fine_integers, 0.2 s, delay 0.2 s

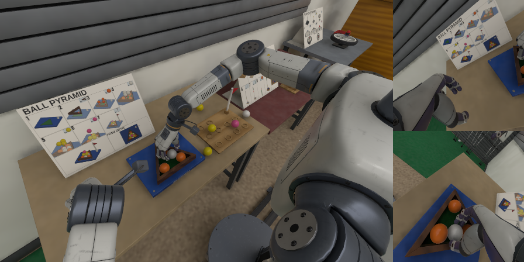R 518 35 48, -4 -20 -98, 19 96 -21, 37, tips 14 20 125, 24 71 126, 6 72 126, -10 43 55, -22 42 51. L 470 340 193, 0 0 -100, -100 0 0, 50, tips 15 -14 124, 23 -79 125, 6 -79 125, -10 -40 66, -21 -39 60. Base. Camera 189 355 691, 37 -56 -74, -80 -60 6
51841,3506,4809,-3104,-30865,3243,3709,1442,1980,12479,2440,7136,12588,635,7243,12565,-983,4315,5547,-2191,4172,5081,46997,34035,19294,22162,-22265,70,4965,1524,-1422,12415,2345,-7877,12534,629,-7897,12491,-984,-4020,6641,-2150,-3909,5990,0,0,0

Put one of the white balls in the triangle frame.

51831,3493,4688,-3107,-30863,3218,4931,1544,1353,12466,2435,7827,12581,635,7743,12565,-983,4215,5847,-2191,4072,5381,47008,34009,19290,22163,-22266,67,5003,1562,-1345,12434,2282,-7929,12553,575,-7902,12481,-977,-3961,6596,-2129,-3910,5999,0,-9,2
